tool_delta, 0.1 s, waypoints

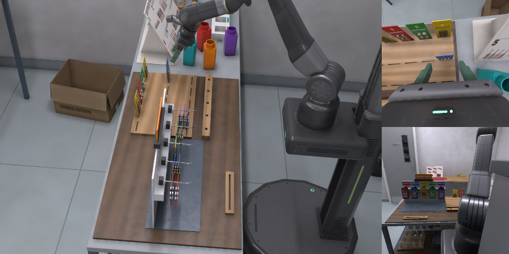R -17 1219 1771, -39 92 2, 6 0 100, 68. Base. Camera 1375, 3 68 73, 100 -4 0

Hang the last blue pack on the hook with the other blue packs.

R501498553500501499500 B500500500
